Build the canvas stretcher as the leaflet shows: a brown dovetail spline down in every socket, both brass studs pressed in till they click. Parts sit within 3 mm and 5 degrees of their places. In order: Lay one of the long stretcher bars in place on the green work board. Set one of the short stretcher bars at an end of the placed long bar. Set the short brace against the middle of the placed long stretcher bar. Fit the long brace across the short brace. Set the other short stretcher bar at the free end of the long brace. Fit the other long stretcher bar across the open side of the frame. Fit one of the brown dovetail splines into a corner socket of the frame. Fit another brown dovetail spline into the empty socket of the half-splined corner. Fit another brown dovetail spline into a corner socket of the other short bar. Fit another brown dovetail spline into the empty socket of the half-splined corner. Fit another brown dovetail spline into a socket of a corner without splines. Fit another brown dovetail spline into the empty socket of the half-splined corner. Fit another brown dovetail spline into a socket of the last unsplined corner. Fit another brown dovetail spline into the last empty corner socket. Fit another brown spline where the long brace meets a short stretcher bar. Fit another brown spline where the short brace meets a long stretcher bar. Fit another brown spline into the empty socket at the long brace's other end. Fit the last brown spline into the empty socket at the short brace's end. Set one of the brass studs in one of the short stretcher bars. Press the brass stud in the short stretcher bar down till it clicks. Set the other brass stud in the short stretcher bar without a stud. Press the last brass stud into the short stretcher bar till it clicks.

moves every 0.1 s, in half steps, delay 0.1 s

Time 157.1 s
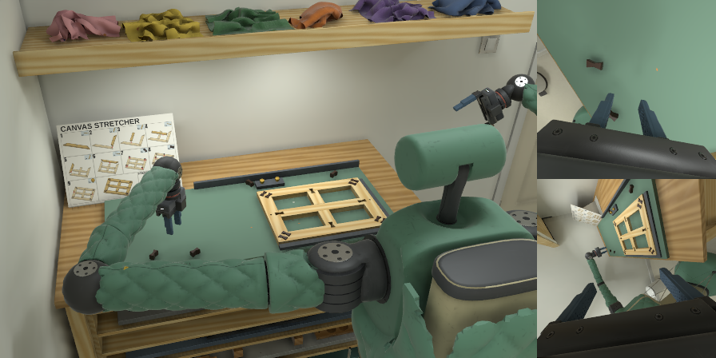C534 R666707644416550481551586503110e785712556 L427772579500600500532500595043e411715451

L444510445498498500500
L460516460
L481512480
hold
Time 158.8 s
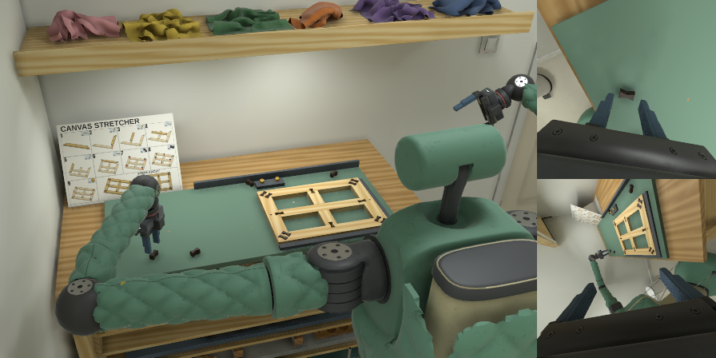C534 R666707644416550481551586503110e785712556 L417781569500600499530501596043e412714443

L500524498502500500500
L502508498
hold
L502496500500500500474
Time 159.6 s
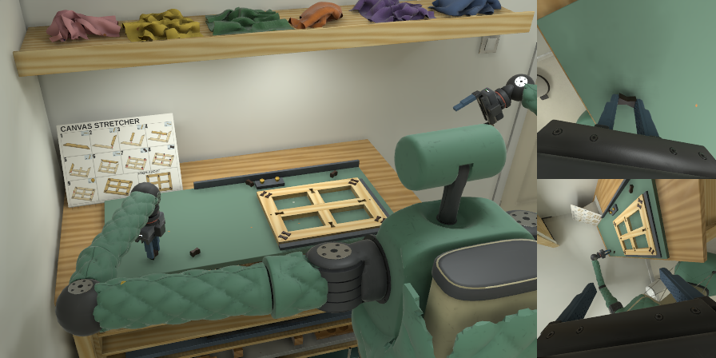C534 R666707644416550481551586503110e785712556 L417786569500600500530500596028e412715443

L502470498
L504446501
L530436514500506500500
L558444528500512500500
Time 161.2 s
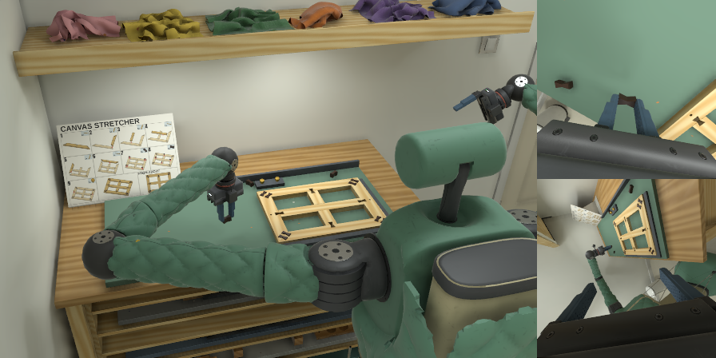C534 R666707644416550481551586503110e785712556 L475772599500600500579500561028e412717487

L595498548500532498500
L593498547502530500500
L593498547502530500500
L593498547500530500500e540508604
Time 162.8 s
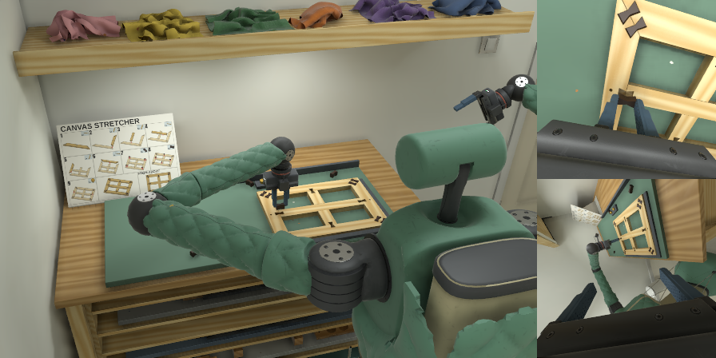C534 R666707644416550481551586503110e785712556 L517776622500600500597500526028e428720532

hold
hold
hold
L500508498
L500516498500500498500
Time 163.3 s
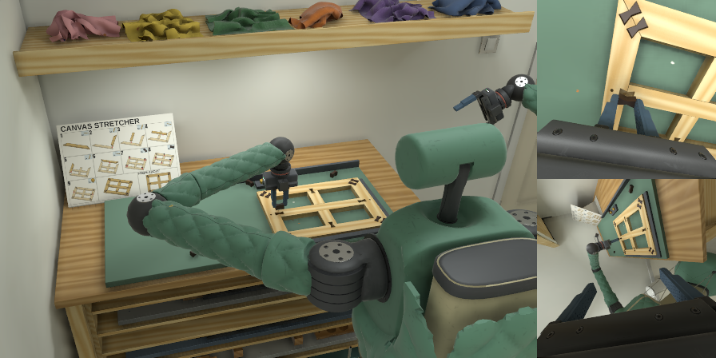C534 R666707644416550481551586503110e785712556 L517776622500600500597500526028e427720532

L499520496
L499516496
L500514498
L498512498
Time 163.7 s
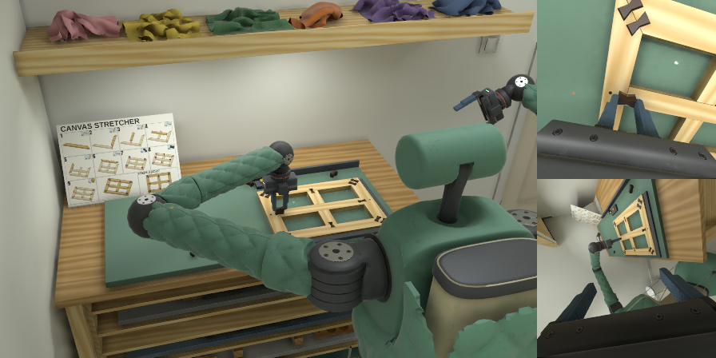C534 R666707644416550481551586503110e785712556 L517781621501600500597500526028e427723532

L498508498
hold
hold
hold
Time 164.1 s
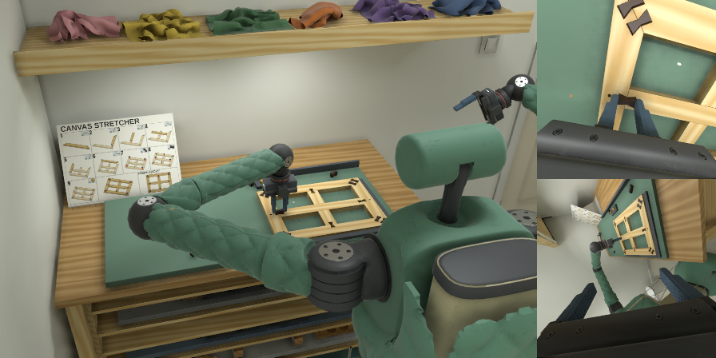C534 R666707644416550481551586503110e785712556 L517782622500600500597500526028e427723532

L499504496
L499510496
L500508498
L500502498500500500510
L500498498500500500508
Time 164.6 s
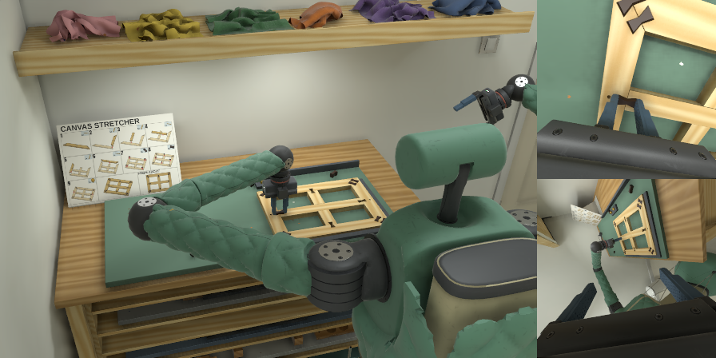C534 R666707644416550481551586503110e785712556 L517784622500600500597500526028e428724532

hold
hold
L498494498
L497472497
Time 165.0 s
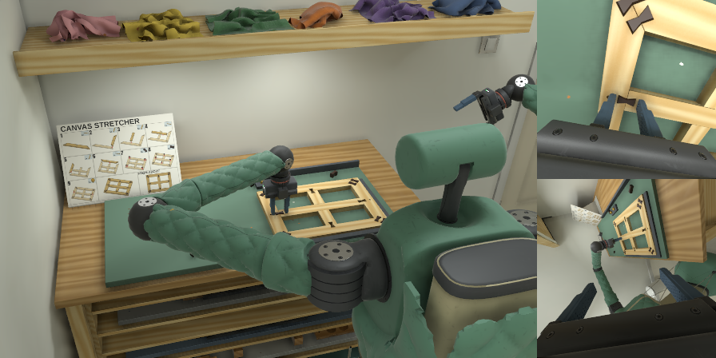C534 R666707644416550481551586503110e785712556 L517784622500600500597500526036e428724532

L492448492500500500507
L465442473500494500500e484474473
L436454453500486500500e468478440
L418472439500480500500e461488419
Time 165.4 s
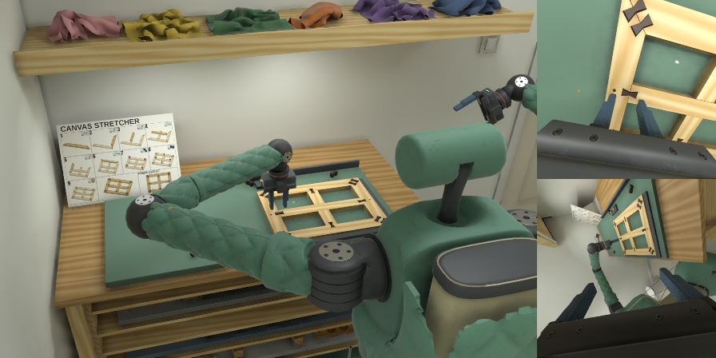C534 R666707644416550481551586503110e785712556 L514776619500600500596500528043e425720528

L411486434500478500500e461494408
L411496434500478500500e467496409
L414496436500478500500
L411498434500478500500
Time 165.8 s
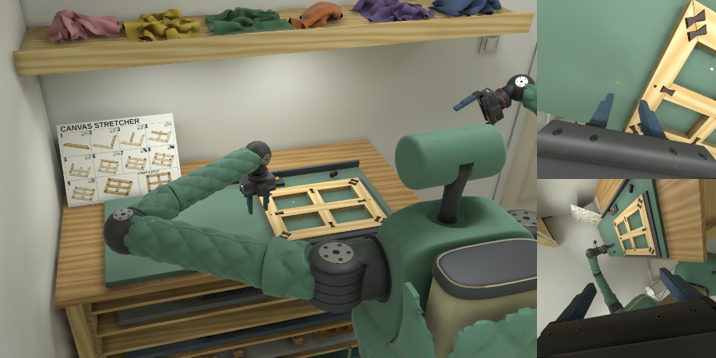C534 R666707644416550481551586503110e785712556 L496772607500600500591500542043e417718508

L411500434500478500500
L412498436500476500500
L412498436498476500500
L414498436498478500500
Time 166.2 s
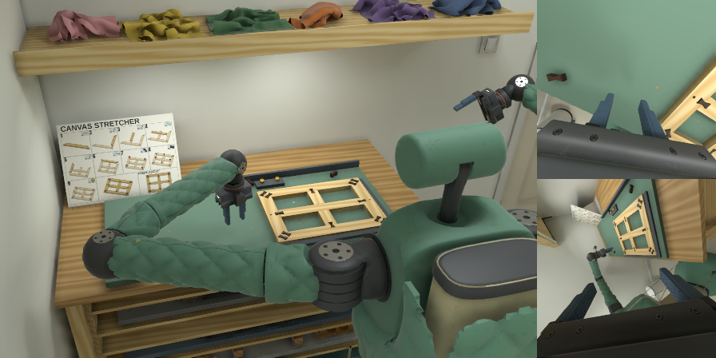C534 R666707644416550481551586503110e785712556 L477772593500600500582499557043e411717485

L411500434500478500500
L414500436500480500500
L418502439500482502500
L436510451500488502500
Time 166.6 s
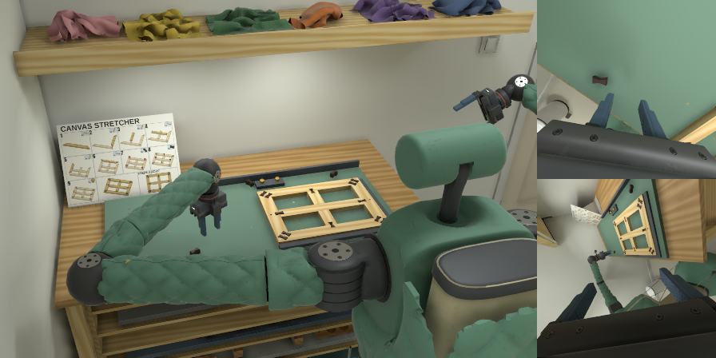C534 R666707644416550481551586503110e785712556 L459773580501600500572500569043e410716463

L453518466
L478512483
L492502494
hold
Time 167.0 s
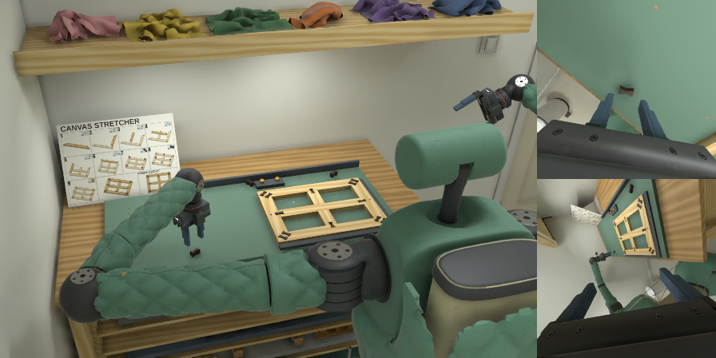C534 R666707644416550481551586503110e785712556 L449775572500600500568500573043e411715452

hold
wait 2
L502498500
hold
hold
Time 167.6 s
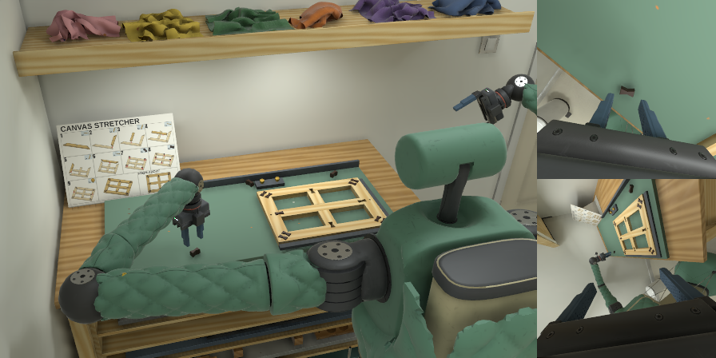C534 R666707644416550481551586503110e785712556 L449775572500600500568500573043e411715452

L502496498
hold
hold
L500520498
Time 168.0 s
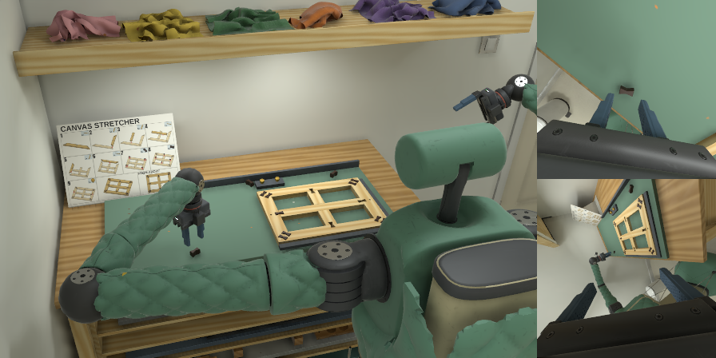C534 R666707644416550481551586503110e785712556 L449775572500600500568500573043e411715452

L500540498
L500550498
L500542500
L500526498
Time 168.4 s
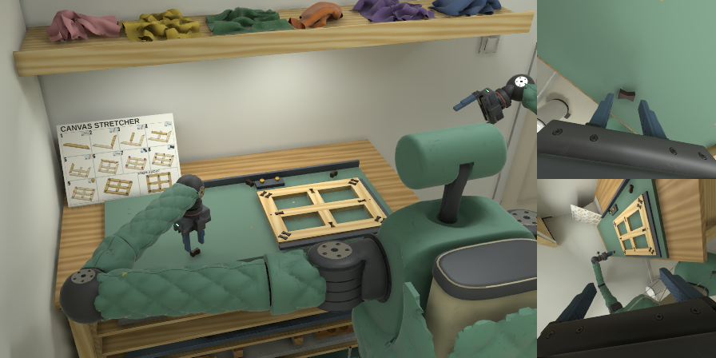C534 R666707644416550481551586503110e785712556 L449782572500600500568500573043e411716452

hold
hold
L500496498500500500474
L500498498
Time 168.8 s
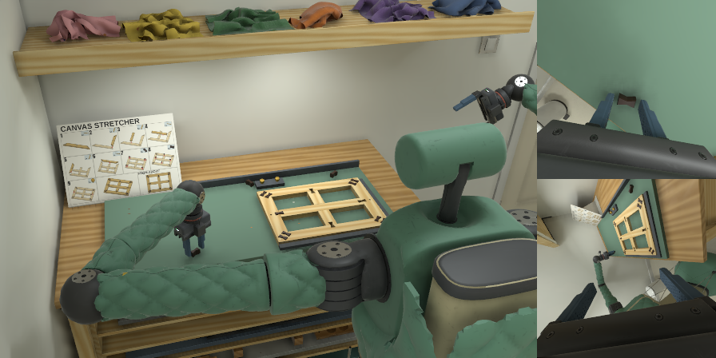C534 R666707644416550481551586503110e785712556 L449786572500600500568500573043e411716452

hold
hold
hold
hold
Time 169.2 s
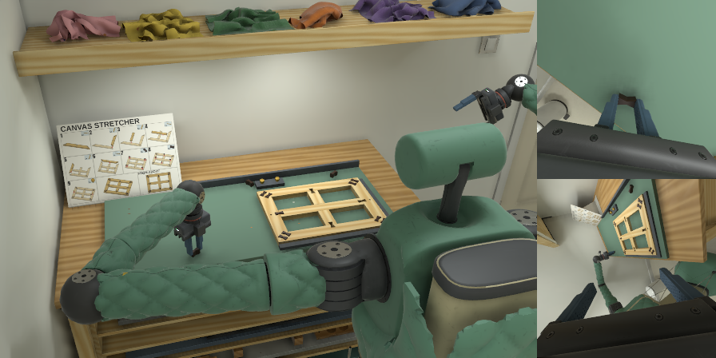C534 R666707644416550481551586503110e785712556 L449786572500600500568500573028e411716452

L500494498
L500470498
L506444501500502500500
L530436507500512500500
L557444516500522500500e495494548
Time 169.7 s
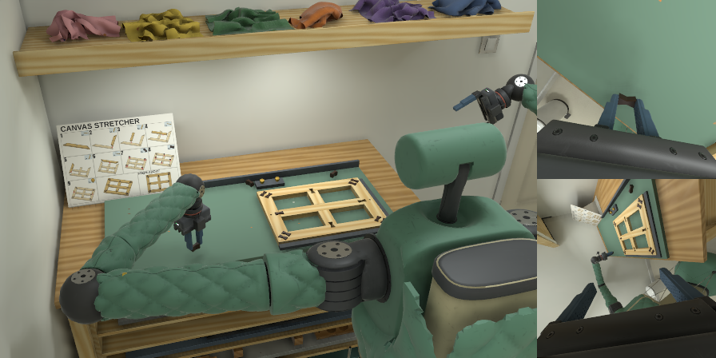C534 R666707644416550481551586503110e785712556 L451777573500600500571500571028e411715453

L570464519500530500500e495494559
L568480519500534500500
L564492518500536498500
L561496517500538498500
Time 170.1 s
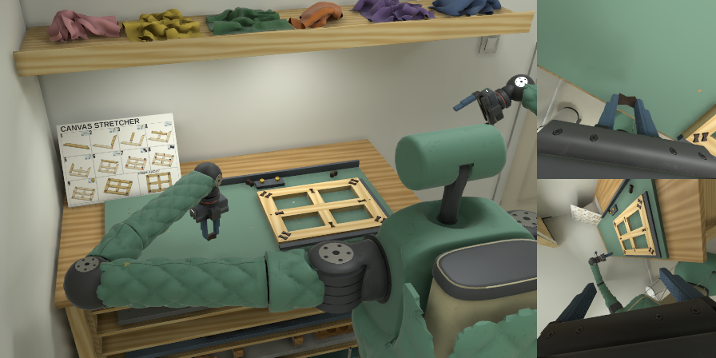C534 R666707644416550481551586503110e785712556 L464772577500600500584500555028e410715461

L561498515500538500500
L563498516500538500500
L561498517500536500500
L561498517500536500500
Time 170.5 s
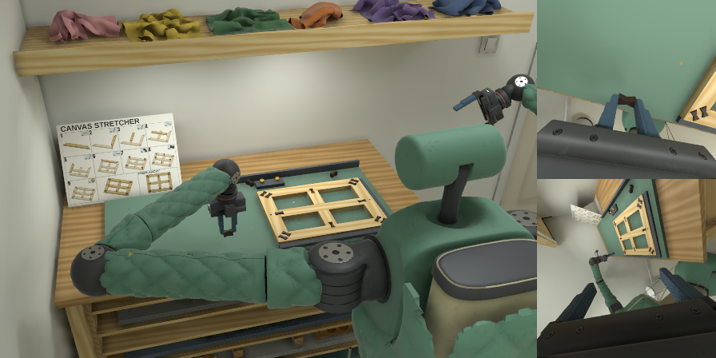C534 R666707644416550481551586503110e785712556 L478772581500600500597500526028e410716475

L559498517500536498500
L561498517502536498500
L561498517502538500500e512502569
L561498515500538500500e512502569
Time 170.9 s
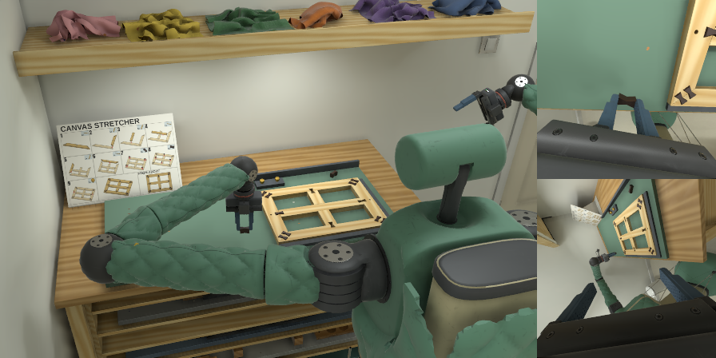C534 R666707644416550481551586503110e785712556 L490772585500600500600500503028e411717484

L561498517500538500500e515502573
L559500517500536500500
L561498517502536500500
L561498515500536500500
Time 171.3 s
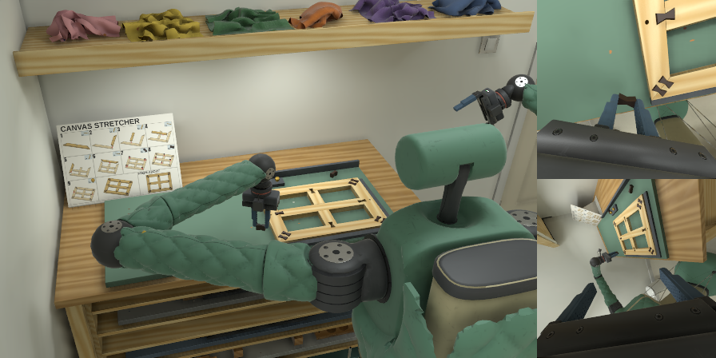C534 R666707644416550481551586503110e785712556 L503772589500600500597500476028e414717498

L561498515500538500500
L561498517500538498500
L559498517500538498500e526502570
L559498517500536500500e526498570
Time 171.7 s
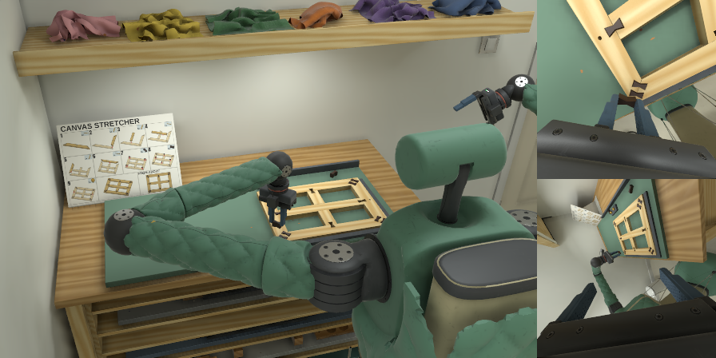C534 R666707644416550481551586503110e785712556 L516772593500600500587500450028e418719511

L559496515502536500500
L561498515502538500500
L559496517500536500500
L559498517500536500500
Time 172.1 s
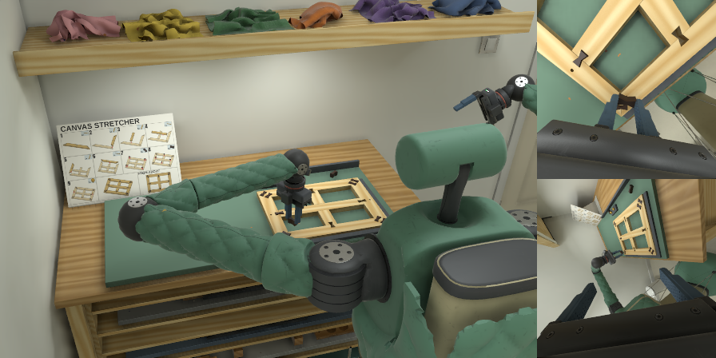C534 R666707644416550481551586503110e785712556 L531772597500600500568500426028e425719528

L561496517500538500500
L561498515502538498500
L563498516502538498500e541498564
L563498516500536500500e546500567
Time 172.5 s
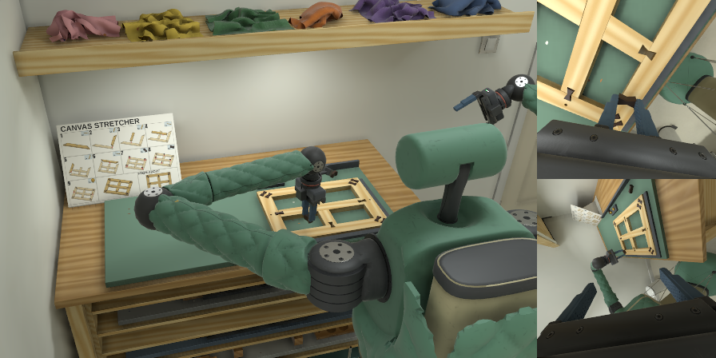C534 R666707644416550481551586503110e785712556 L542773601500600500548500412028e431720538

L570500519500532500500e553506572
L577506521500528500500e558508575
L561514517502516500500
L541516511502506500500
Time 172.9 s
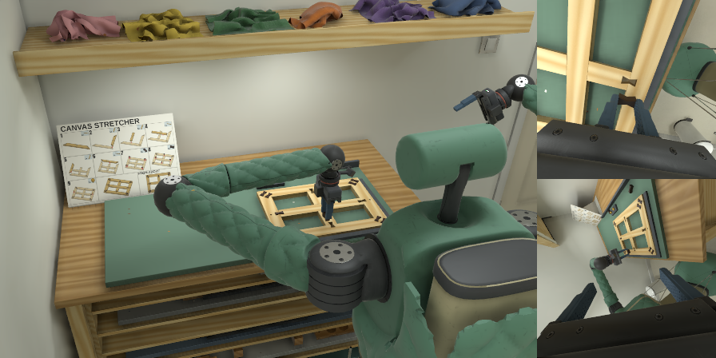C534 R666707644416550481551586503110e785712556 L558774605500600500527500404028e441719552

L519510502
hold
hold
L500498498
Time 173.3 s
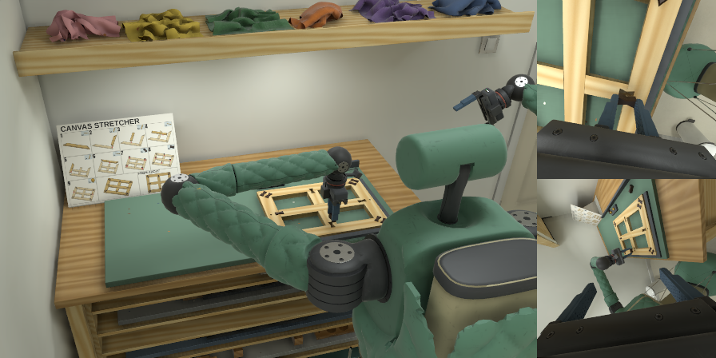C534 R666707644416550481551586503110e785713556 L561776606500600500526500403028e445721557

L500500500
L500506498
L497514497
L497518497
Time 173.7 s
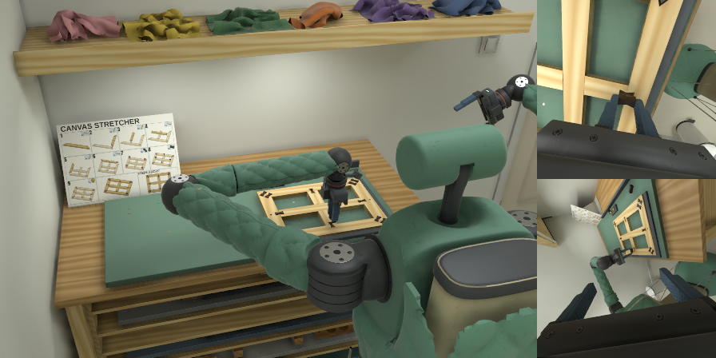C534 R666707644416550481551586503110e785713556 L562777606500600500526500403028e445721557

L498518498500502498500
L500516498
L500514498500500500500
hold
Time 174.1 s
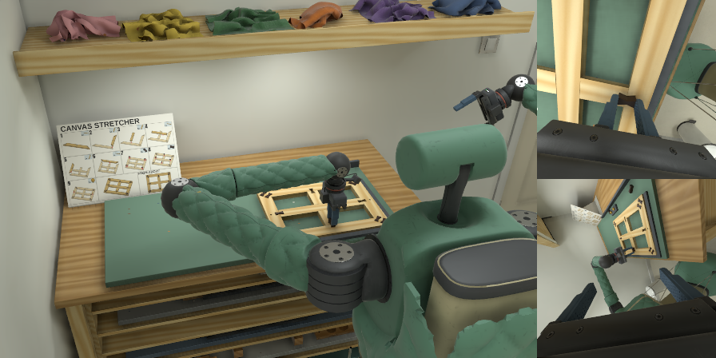C534 R666707644416550481551586503110e785713556 L561781606501600500525500403028e445724556

hold
L499498496500500500500
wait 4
L497496497
hold
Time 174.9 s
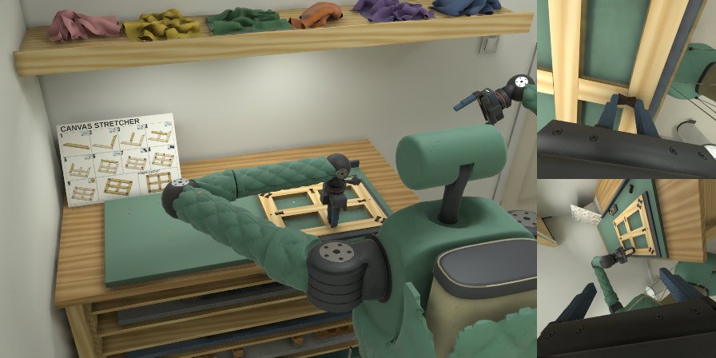C534 R666707644416550481551586503110e785713556 L561782606500600500526500403028e445725556

hold
hold
L498504498
L498510498
L500508498
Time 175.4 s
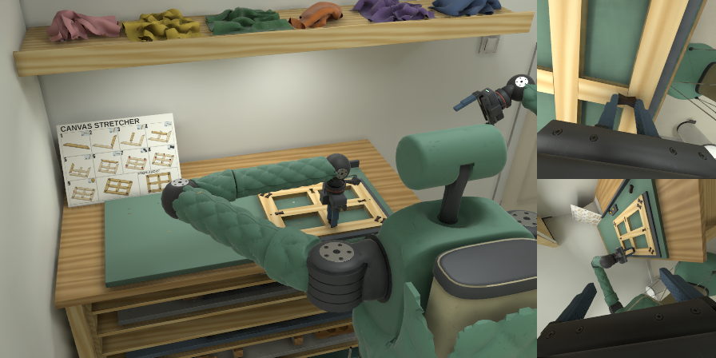C534 R666707644416550481551586503110e785713556 L561783606500600500526500403028e445725556

L500502498500500500510
L499500496500500500508
hold
hold
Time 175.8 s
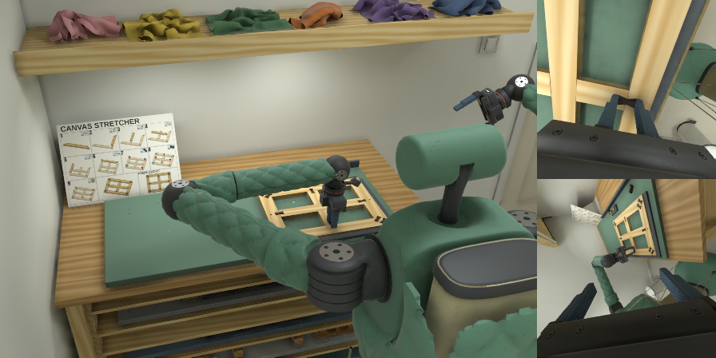C534 R666707644416550481551586503110e785713556 L561784606500600500526500403030e445726556

L498492498
L498468502
L500444510500504500507
L506442544500514500500
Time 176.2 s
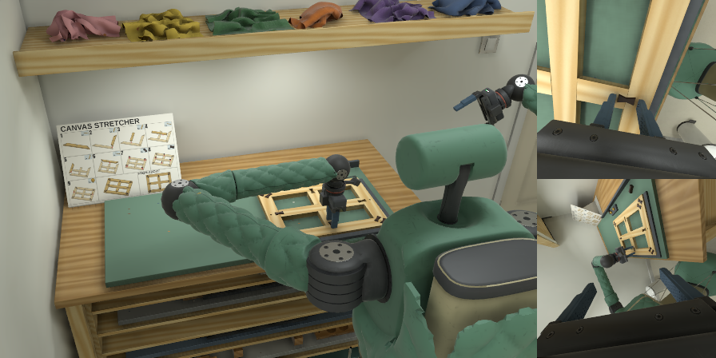C534 R666707644416550481551586503110e785713556 L561782606500600499526499403036e445725556

L510456578500524500500e536476539
L511474600500534500500e548482549
L511488604502538500500e548490547
L511498602502538500500
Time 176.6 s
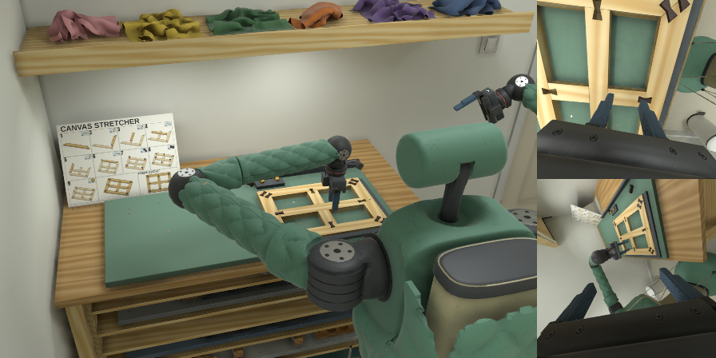C534 R666707644416550481551586503110e785712556 L563772624500600499506499400043e453719565

L509496605502538500500
L509498603502538500500
L511498604502540500500
L511498604502540500500e569496552
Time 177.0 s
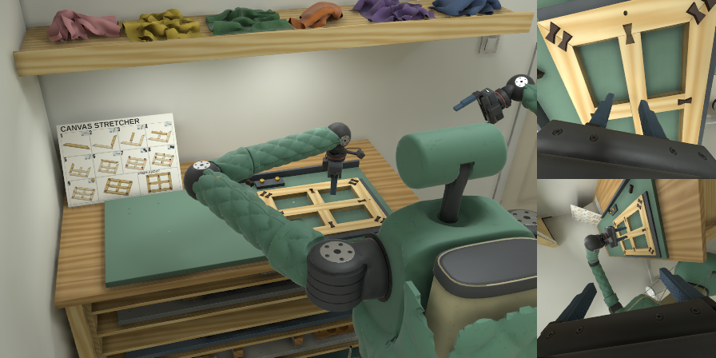C534 R666707644416550481551586503110e785712556 L566772646500600499478499402043e464719574

L511498604502538502500
L509496603502538502500
L511496602502538500500
L511500602502536500500e582502545
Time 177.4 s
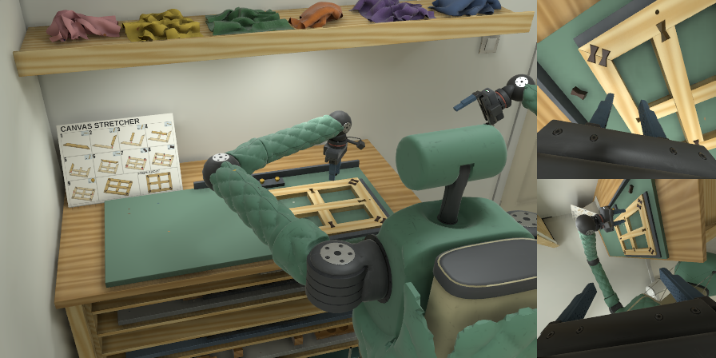C534 R666707644416550481551586503110e785713556 L568772668500600499452499412043e477717583

L511504600502534500500e588500545
L508510578502522500500
L505518556
L501512531
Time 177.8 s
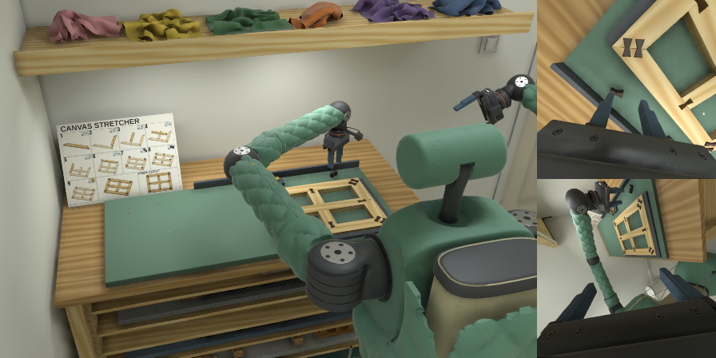C534 R666707644416550481551586503110e785712556 L570773686500600499436499423043e488717589

hold
hold
hold
L499520496502502500500
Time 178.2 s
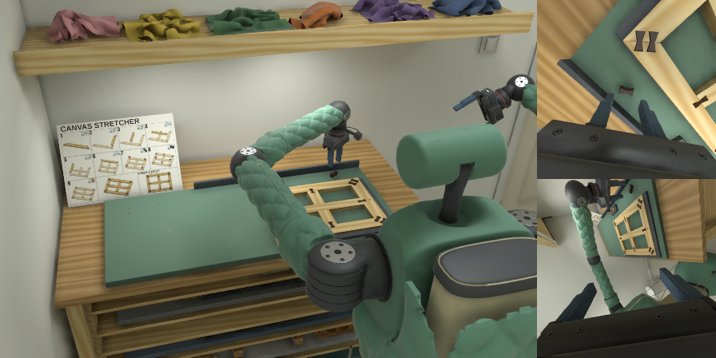C534 R666707644416550481551586503110e785712556 L571775690500600499435500424043e492718590

L502542498
L500550498
L500542498
L499524496
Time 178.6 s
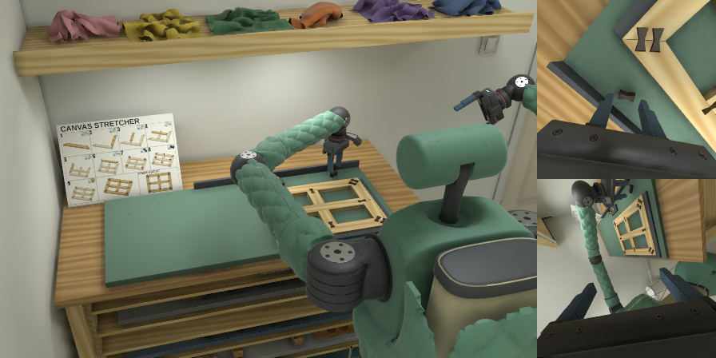C534 R666707644416550481551586503110e785712556 L571784690500600500435500424043e492723590

L499506496
hold
L497496497500500500474
hold
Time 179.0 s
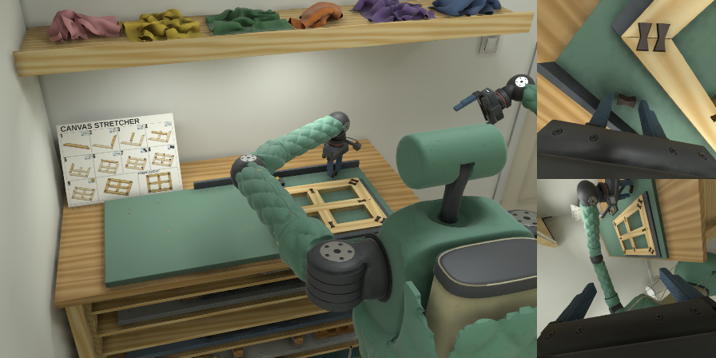C534 R666707644416550481551586503110e785712556 L571786690500600500435500424043e492724590

hold
hold
hold
hold
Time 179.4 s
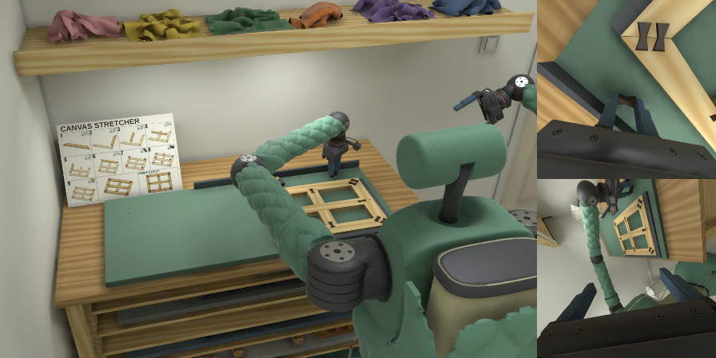C534 R666707644416550481551586503110e785712556 L571786690500600500435500424028e492724590

L500492498
L500472498e516486507
L501448494500502500500
L509434469500512500500
L524442441500522500500
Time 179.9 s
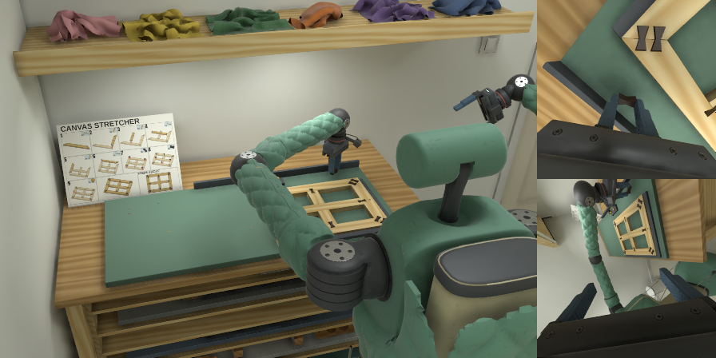C534 R666707644416550481551586503110e785712556 L571781690500600500434500425028e491720590

L531460421500528500500
L537478410498532500500e481496490
L538492407498536500500e486500493
L540496405500536500500e488504494
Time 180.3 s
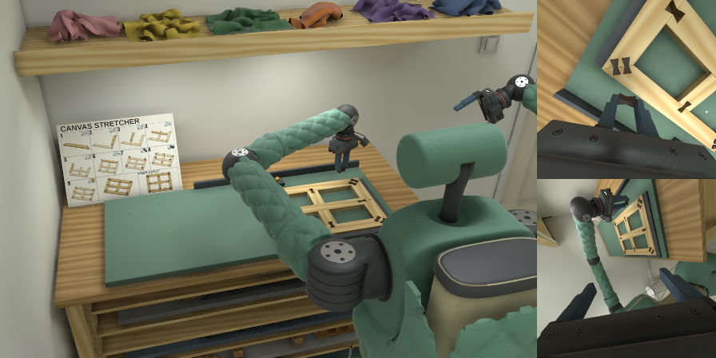C534 R666707644416550481551586503110e785712556 L577773675500600500421500438028e485717587

L539500403500536500500e488508494
Re494504512 L540498405498536498500
L537502410498532498500
L536502414500528500500
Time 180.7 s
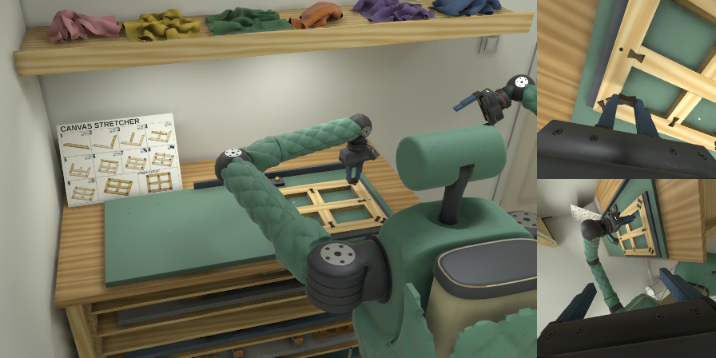C534 R666707644416550481551586503110e785713556 L586773656500600500408500461028e480716585

L526516433500518500500
L517516457
L508512480
hold
